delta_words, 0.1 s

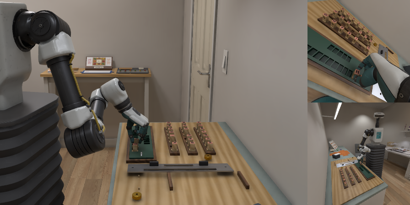R -62 483 1233, -11 99 1, 99 11 3, 5, tips 15 32 124, 16 60 125, 7 44 63, -10 43 56, -22 42 51. Base. Camera 546, 0 26 97, 100 -1 0

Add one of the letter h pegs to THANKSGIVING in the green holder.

R left 3 down 4 near 5 tipaway 7 cw 1 tipright 5 close 5t502512497i502489497m500500500r500499500l500500500 B500500500
